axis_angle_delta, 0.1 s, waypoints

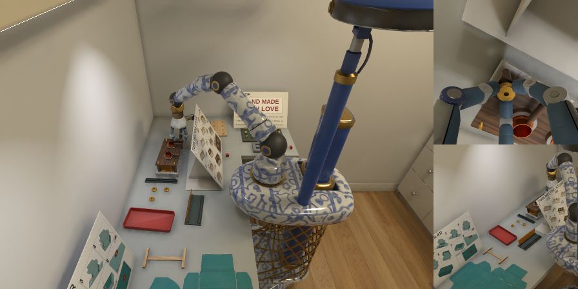R 496 -355 101, 0 0 -100, 5 100 0, 19, tips 0 -17 145, 17 8 146, -14 9 145. Base. Camera 308 827 993, -1 -78 -62, -100 1 1

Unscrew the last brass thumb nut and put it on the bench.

position: 0.1 0.1 0.0; rotation: 0.00 0.00 1.00 15.0; gripper: 0.4; thumb: 0.0 1.0 -0.5; index: -1.6 -0.8 -0.9; middle: 1.3 -0.8 -0.7
base: 0.0 0.0 0.0
